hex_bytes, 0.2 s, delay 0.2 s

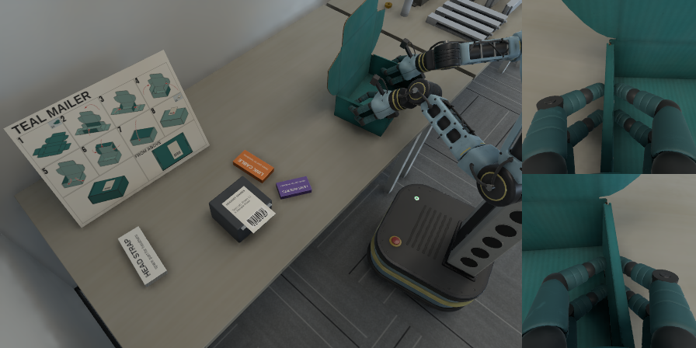R 424 833 1015, -50 69 52, 66 -8 75, 4, tips 18 -9 128, 19 11 129, -19 12 129, -19 -7 126. L 285 815 817, -60 68 41, 56 0 83, 7, tips 19 12 127, 19 -11 127, -19 -12 126, -19 12 126. Base. Camera 1619, -1 81 58, 100 1 0

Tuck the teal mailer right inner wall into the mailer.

800800800800800800ED28007D480580082A80380082A8018007D7801800800800800800800EC480082580D800800800800800800800800800800800800
